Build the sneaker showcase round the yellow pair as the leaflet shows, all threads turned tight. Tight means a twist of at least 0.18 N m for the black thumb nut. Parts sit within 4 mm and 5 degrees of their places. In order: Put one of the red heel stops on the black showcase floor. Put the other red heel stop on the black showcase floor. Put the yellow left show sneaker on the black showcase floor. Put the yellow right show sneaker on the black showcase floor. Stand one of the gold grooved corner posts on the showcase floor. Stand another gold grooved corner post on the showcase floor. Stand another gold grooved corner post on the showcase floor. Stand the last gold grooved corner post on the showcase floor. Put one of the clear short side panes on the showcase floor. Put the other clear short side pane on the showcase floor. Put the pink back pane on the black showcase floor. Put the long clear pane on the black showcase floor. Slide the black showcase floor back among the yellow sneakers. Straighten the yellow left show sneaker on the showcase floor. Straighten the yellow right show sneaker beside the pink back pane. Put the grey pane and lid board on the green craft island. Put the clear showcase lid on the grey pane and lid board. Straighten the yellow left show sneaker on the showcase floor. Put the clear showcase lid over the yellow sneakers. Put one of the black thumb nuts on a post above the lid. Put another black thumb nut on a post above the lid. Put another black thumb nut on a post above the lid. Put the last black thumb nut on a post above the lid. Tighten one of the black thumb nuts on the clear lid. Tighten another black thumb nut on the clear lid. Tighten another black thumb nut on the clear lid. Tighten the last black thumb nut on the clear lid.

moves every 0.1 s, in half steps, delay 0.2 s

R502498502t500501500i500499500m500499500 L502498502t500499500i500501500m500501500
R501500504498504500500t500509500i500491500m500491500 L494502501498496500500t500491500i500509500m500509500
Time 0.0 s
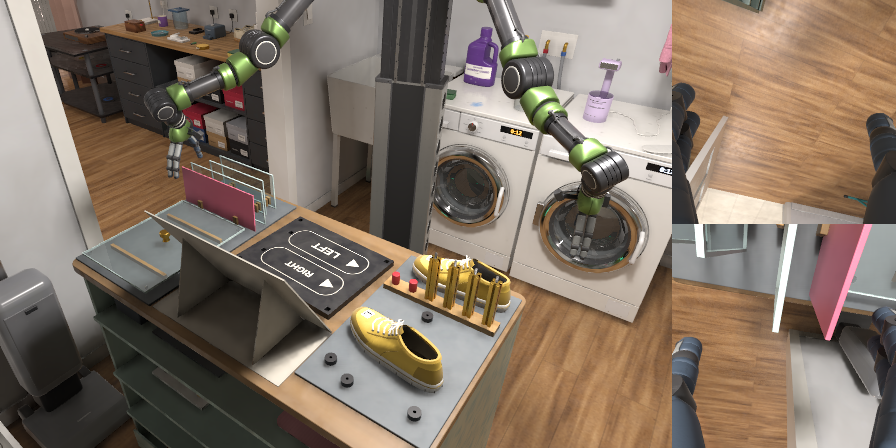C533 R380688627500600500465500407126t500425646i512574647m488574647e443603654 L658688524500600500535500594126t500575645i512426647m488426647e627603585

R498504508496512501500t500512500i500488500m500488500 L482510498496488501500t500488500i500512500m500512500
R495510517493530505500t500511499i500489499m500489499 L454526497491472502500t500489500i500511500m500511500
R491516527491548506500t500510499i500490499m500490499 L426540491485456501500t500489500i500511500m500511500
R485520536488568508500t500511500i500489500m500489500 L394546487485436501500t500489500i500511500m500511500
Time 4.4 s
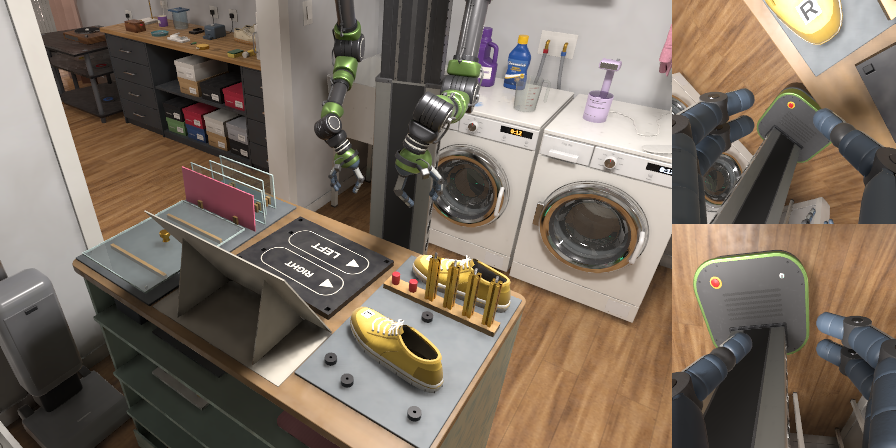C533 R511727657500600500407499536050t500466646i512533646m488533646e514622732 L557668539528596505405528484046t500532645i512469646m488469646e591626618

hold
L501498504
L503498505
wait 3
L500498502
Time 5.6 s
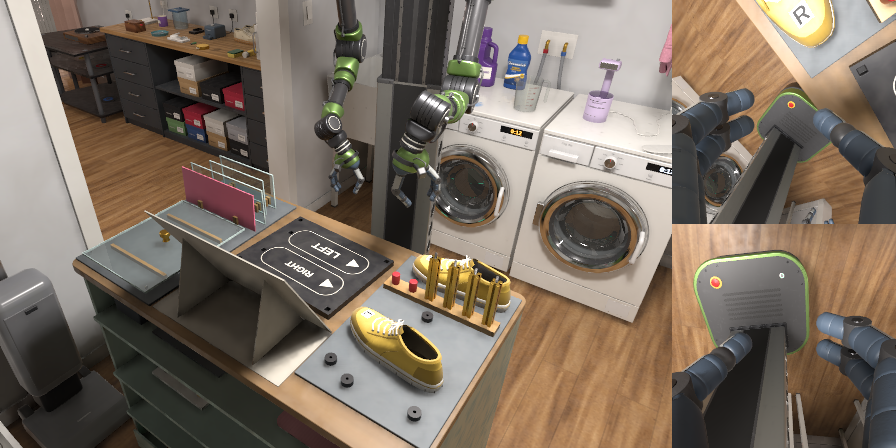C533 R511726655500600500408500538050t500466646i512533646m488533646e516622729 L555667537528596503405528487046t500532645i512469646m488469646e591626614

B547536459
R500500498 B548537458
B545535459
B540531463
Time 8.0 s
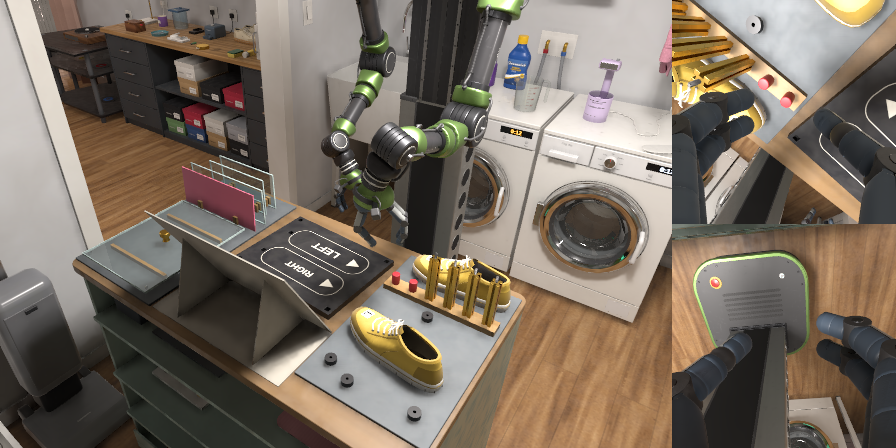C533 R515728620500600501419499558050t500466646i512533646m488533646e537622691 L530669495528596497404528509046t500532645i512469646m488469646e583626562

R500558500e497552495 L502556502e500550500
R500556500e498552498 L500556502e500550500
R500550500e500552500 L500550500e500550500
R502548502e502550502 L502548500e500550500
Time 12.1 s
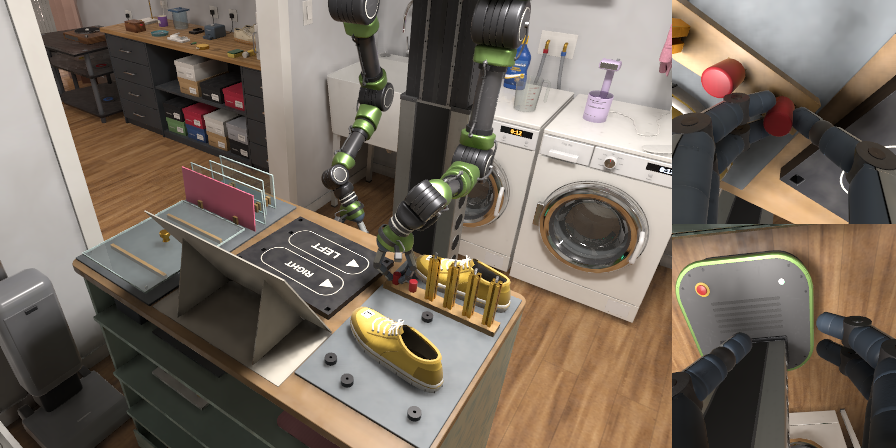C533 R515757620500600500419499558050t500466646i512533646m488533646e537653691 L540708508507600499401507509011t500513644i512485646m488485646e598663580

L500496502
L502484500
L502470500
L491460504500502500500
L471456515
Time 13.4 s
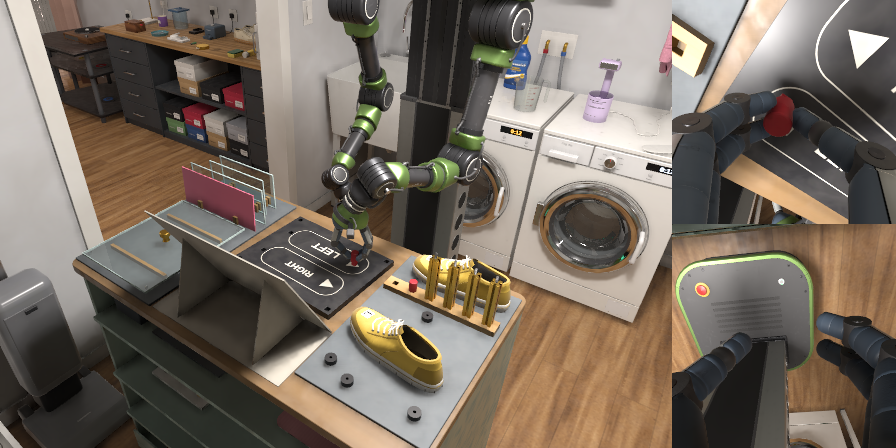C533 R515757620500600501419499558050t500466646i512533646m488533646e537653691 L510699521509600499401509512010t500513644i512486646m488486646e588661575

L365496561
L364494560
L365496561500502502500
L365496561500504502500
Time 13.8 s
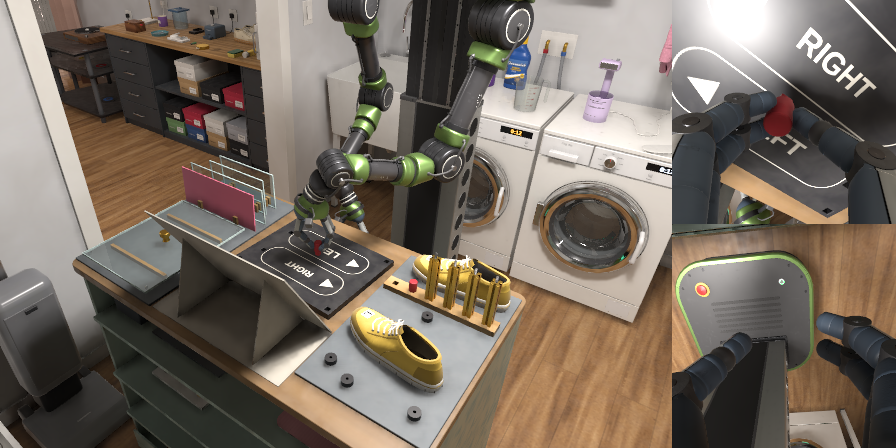C533 R515758620500600501419499558050t500466646i512533646m488533646e537653692 L486698532510600499401510514010t500513644i512486646m488486646e574656572

L370496558500504500500
L377498555
L399506545500502500500
L424516536
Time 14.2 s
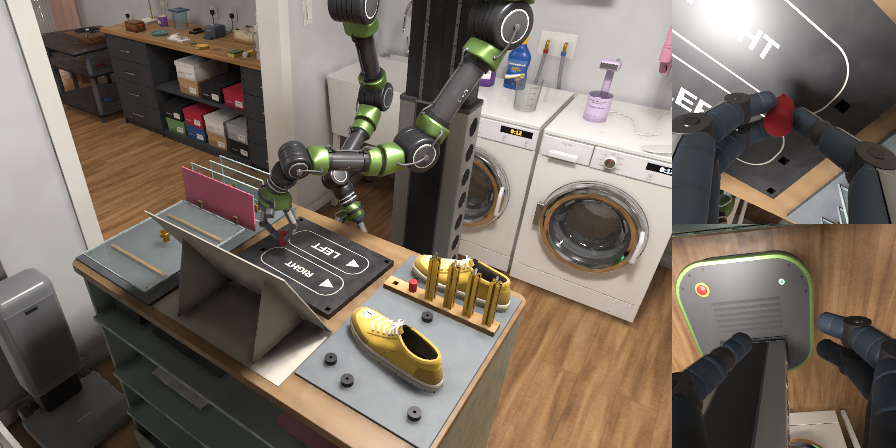C533 R515758620500600500419499558050t500466646i512533646m488533646e537653692 L464698541510599499402510515010t500513644i512486646m488486646e556648571

L460528518
L489534506
L504526499
hold
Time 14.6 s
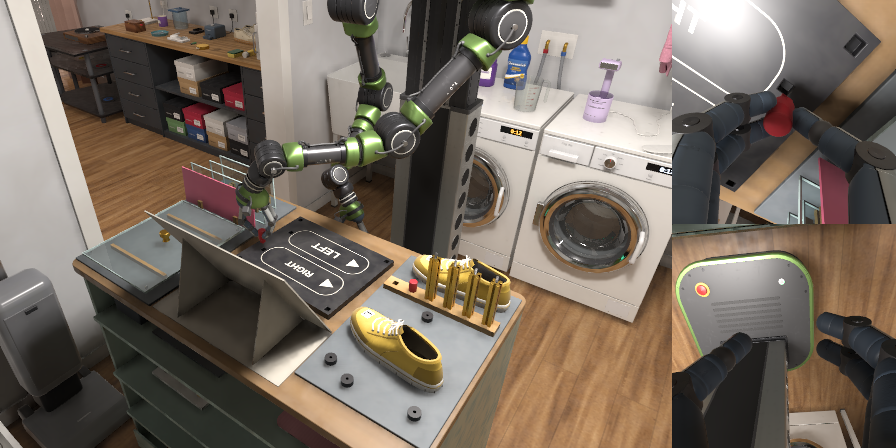C533 R515758620500600500419500558050t500466646i512533646m488533646e537653692 L448702548511599499402511516010t500513644i512486646m488486646e543638571

hold
hold
hold
hold
hold
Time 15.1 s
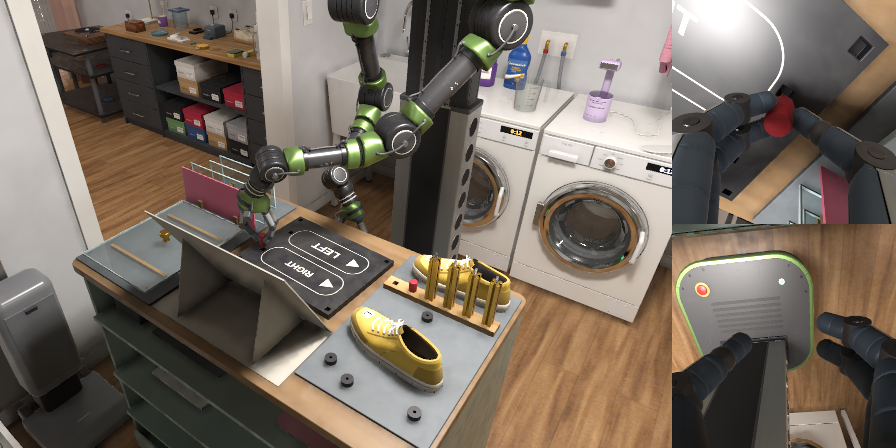C533 R515758620500600500419500558050t500466646i512533646m488533646e537653692 L449704548510599499402510516010t500513644i512486646m488486646e543638571

L504498499
hold
hold
hold
L502498498494496499500t500485493i500516493
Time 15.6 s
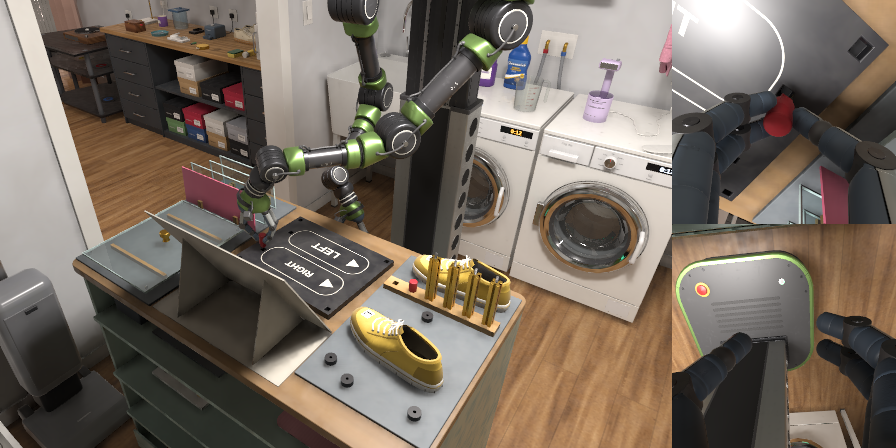C533 R515758620500600500419500558050t500466646i512533646m488533646e537653692 L449704548510599499402510516010t500513644i512486646m488486646e543638571

L501500496490494498500
L500502498
L502504498
L502508498
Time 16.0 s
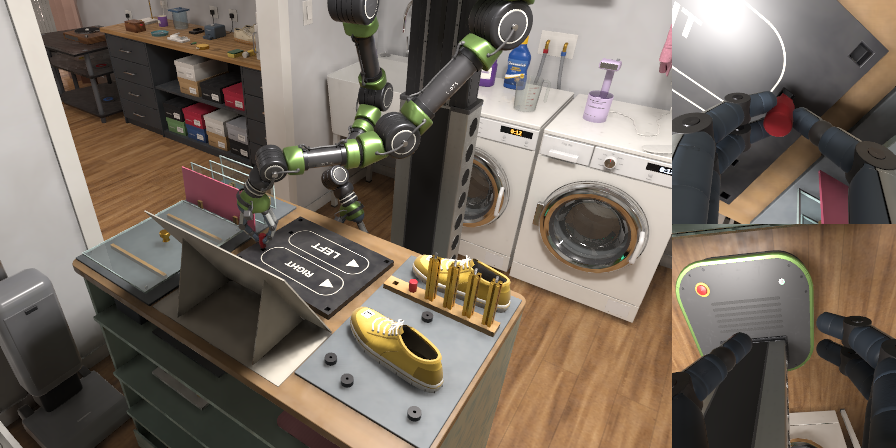C533 R515758620500600500419500558050t500466646i512533646m488533646e537653692 L449705547511599496402512514010t500513644i512486646m488486646e543638571

L502512500
L502514500
L504516501
L504514501
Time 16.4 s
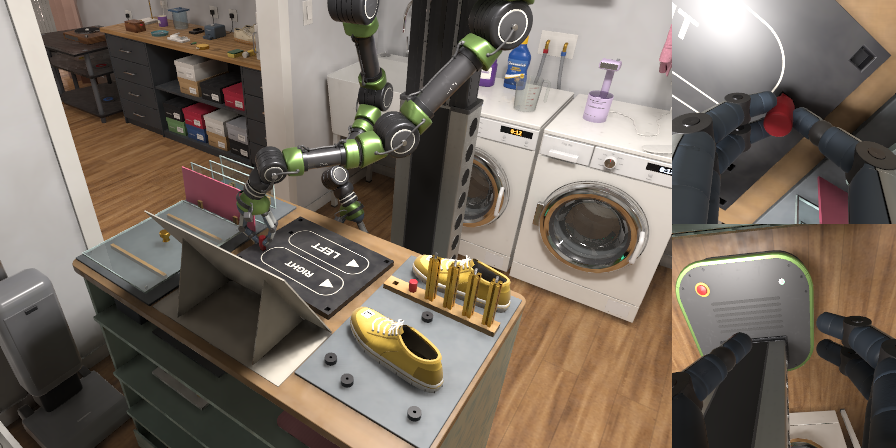C533 R515758620500600500419500558050t500466646i512533646m488533646e537653692 L449706547511599495402512513010t500513644i512486646m488486646e542637572

L504512501
L502506500
hold
hold
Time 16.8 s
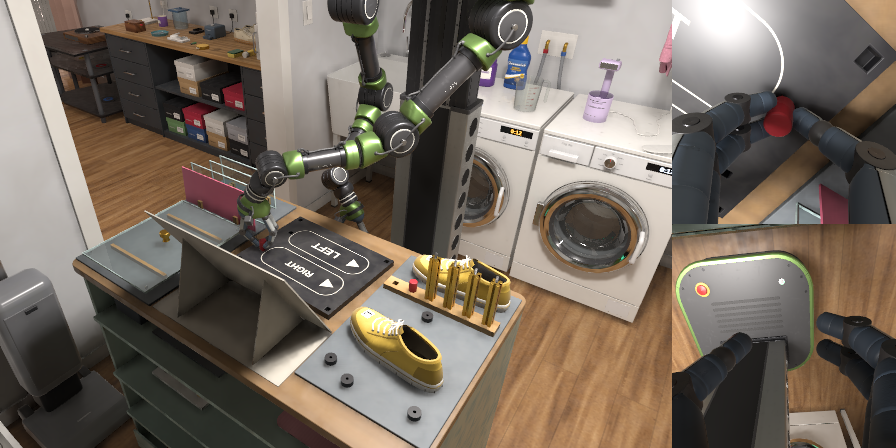C533 R515758620500600500419500558050t500466646i512533646m488533646e537653692 L449709547511599495402512513010t500513644i512486646m488486646e542637572

hold
Lt500492497i500508497m500508497
L502496500t500499500i500501500m500501500
Lt500501500i500499500m500499500
L504496501t500502500i500497500m500497500
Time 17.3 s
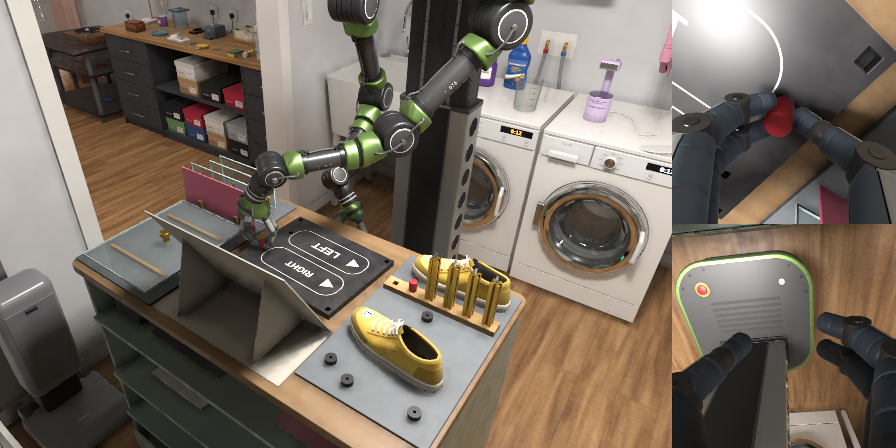C533 R515758620500600500419500558050t500466646i512533646m488533646e537653692 L449709547511599495402512513011t500514644i512486646m488486646e542637571

L504496501t500503500i500496500m500496500
L504494501t500509500i500492500m500491500
L502484500t500515500i500486500m500486500
L500470500t500513501
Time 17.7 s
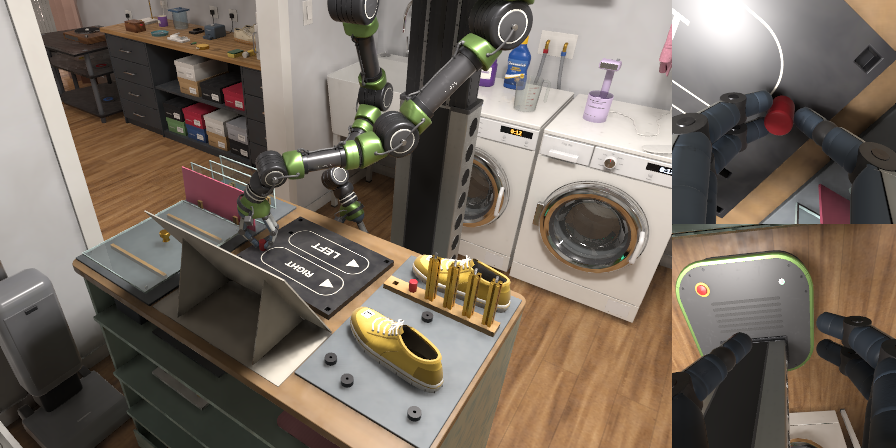C533 R515758620500600500419500558050t500466646i512533646m488533646e537653692 L449709547511599495402512513019t500517644i512482646m488482646e542637572

L502446498500498500500
L513430495500496502500
L549438477500492502500
L590458459502486502500
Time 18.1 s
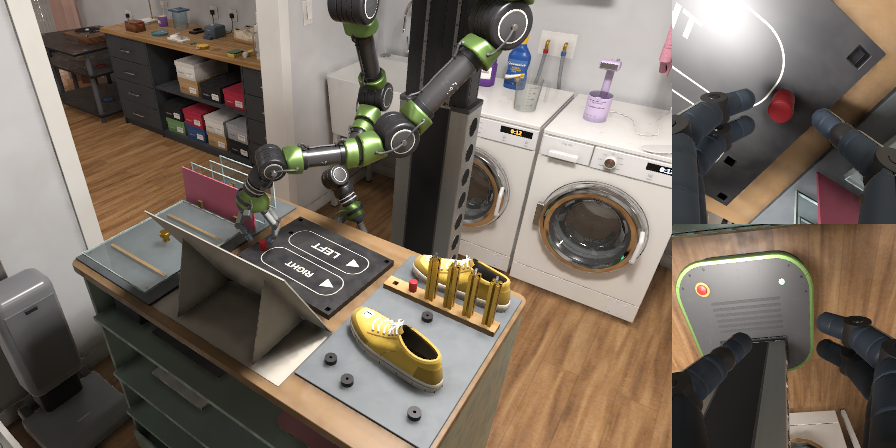C533 R515758620500600500419500558050t500466646i512533646m488533646e537653692 L449703547511599495401512513045t500531645i512470646m488470646e542638572

L621478447502480500500
L634488441502478500500
L638494440502478500500
L638498440502478500500
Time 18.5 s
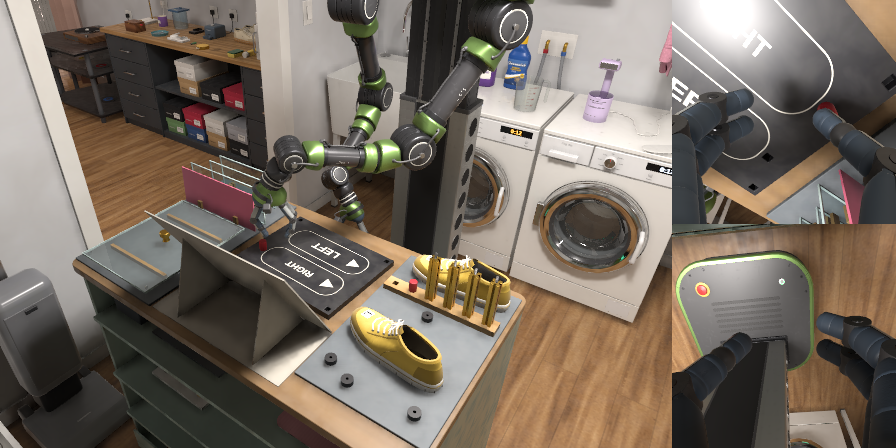C533 R515758620500600500419500558050t500466646i512533646m488533646e537653692 L464695540510599496401510504046t500532645i512469646m488469646e554647571

L638500442502478500500
L638500442500480500500
L638500442500480500500
L638500442500480500500
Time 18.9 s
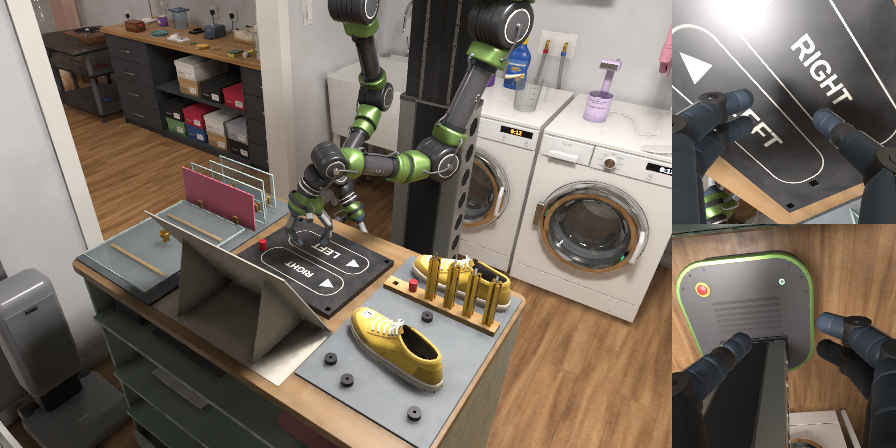C533 R515758620500600500419500558050t500466646i512533646m488533646e537653692 L488695529509600499401509490046t500532645i512469646m488469646e572656572

L638500442500478500500
L638500442502478500500
L636502442502478500500
L636502442500480500500
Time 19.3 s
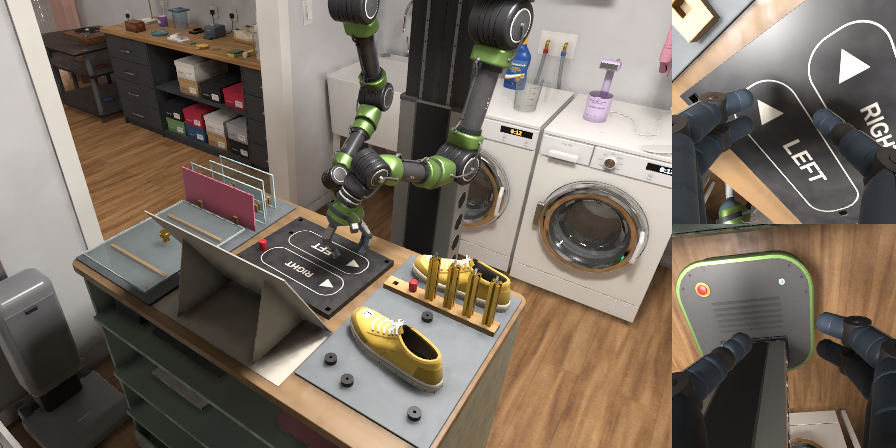C533 R515758620500600500419500558050t500466646i512533646m488533646e537653691 L512695518508600500403508478046t500532645i512469646m488469646e587661575

L634504443500480500500
L629504446500480500500
L612510451500482500500
L587516460500488500500
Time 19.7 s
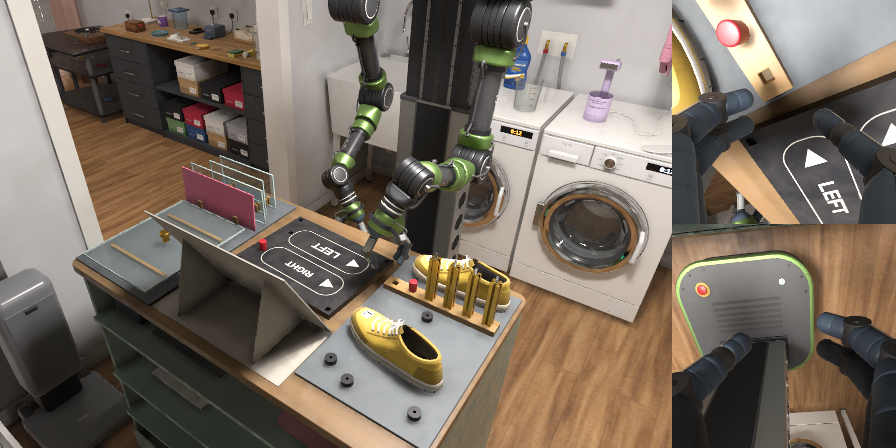C533 R515758620500600500419500558050t500466646i512533646m488533646e537653691 L536696507507600502406507465046t500532645i512469646m488469646e596663579

L550528475
L518534491
L502528500
hold
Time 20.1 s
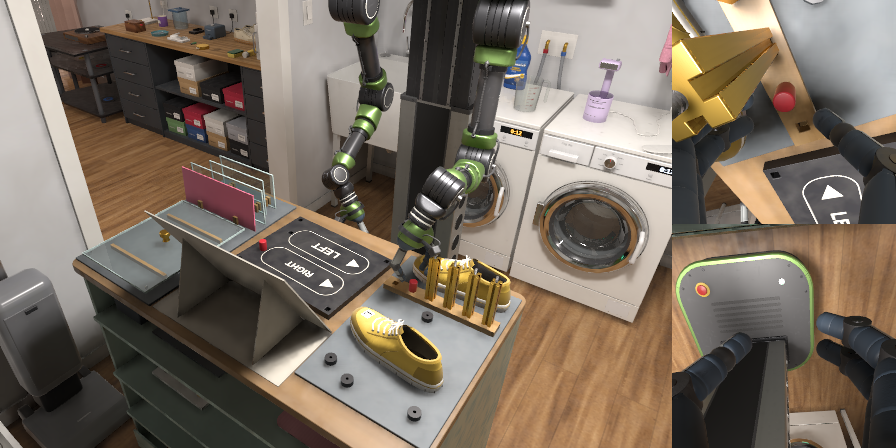C533 R515758620500600500419499558050t500466646i512533646m488533646e537653691 L550699501506600503409507459046t500532645i512469646m488469646e600663581

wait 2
L500498502
hold
L498498502
L497498504
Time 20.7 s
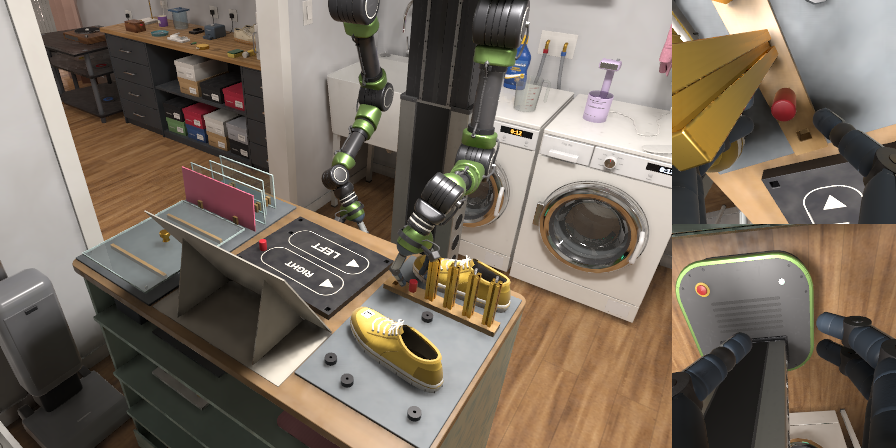C533 R515758620500600500419499558050t500466646i512533646m488533646e537653692 L550702501507600503409507459046t500532645i512469646m488469646e600663582

hold
hold
hold
L500512500500498502500t500496500i500503500m500503500
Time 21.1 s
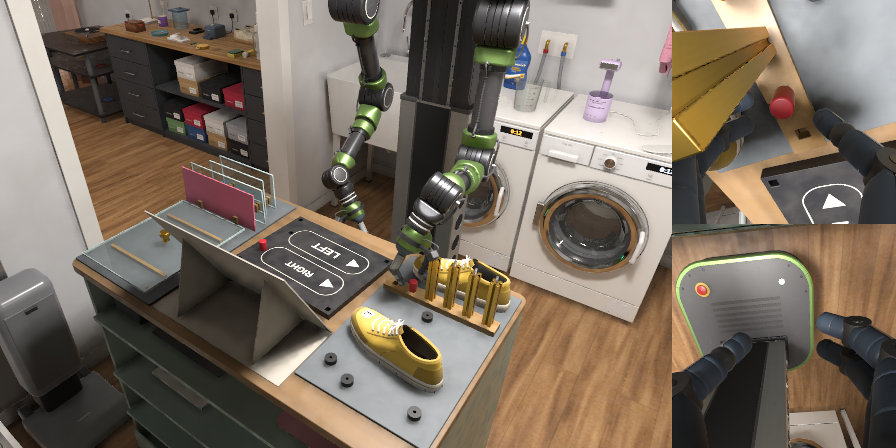C533 R515758620500600500419499558050t500466646i512533646m488533646e537653691 L550702501507600503409507459046t500532645i512469646m488469646e600663582

L502524500t500488500i500511500m500511500
L502532500t500488500m500511500
L502528500t500488500i500511500m500511500
L500518500t500489500i500511500m500511500
Lt500495500i500510500m500510500
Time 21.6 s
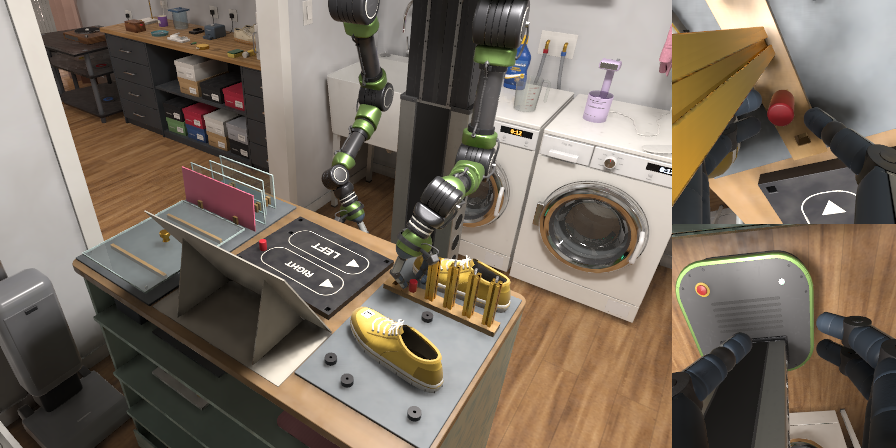C533 R515758620500600500419499558050t500466646i512533646m488533646e537653691 L550705501506600503409507458029t500522646i512477646m488477646e601663582

Lt500496500i500504500m500504500
Lt500495498i500502499m500502499
L502502502t500486494i500507497m500507497
Lt500480490i500513494m500513494
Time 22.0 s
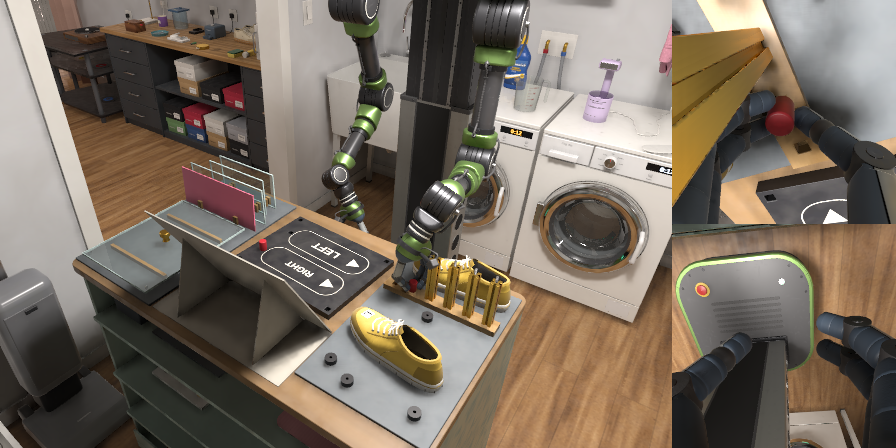C533 R515758620500600500419499558050t500466646i512533646m488533646e537653691 L550708501506600503409506458013t500515646i512485647m488485647e601663583

Lt500480489i500515493m500515493
L502496500t500480490i500516493m500516493
L504482499500498500500t500481491
L502466498
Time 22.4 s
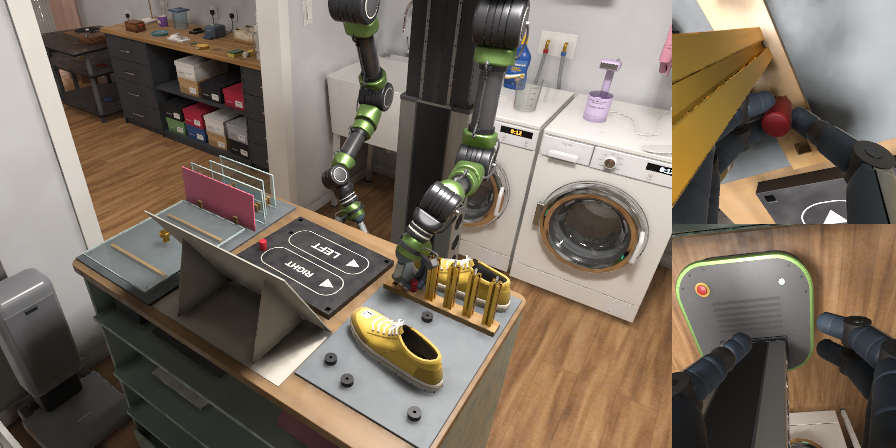C533 R515758620500600500419499558050t500466646i512533646m488533646e537653691 L550708501506600503409506458010t500512644i512485646m488485646e601663583

L488454510500506500500
L468454526500518498500
L436466555500536498500
L409478576500552498500
